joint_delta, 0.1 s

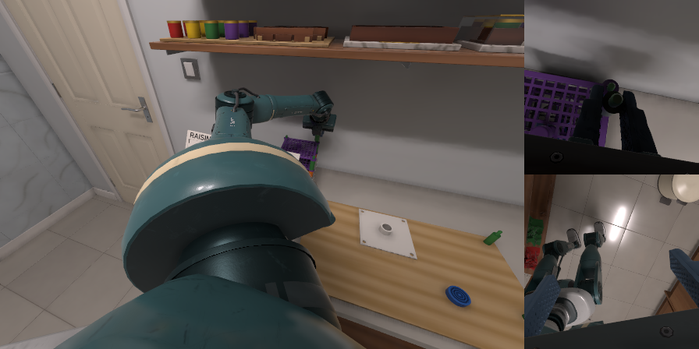R joints 10 132 22 115 -38 98 -147, 284 -305 478, 0 0 -100, 0 -100 0, 110. L joints 74 87 -81 69 -118 54 51, 438 760 217, 35 54 -77, 84 -54 1, 18. Torso joints 485. Base. Head 77 38. Camera 49 84 585, 18 77 -62, 97 -22 0

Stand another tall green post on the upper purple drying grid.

R499501500500500500500500 L501472504443514490466482 E500500
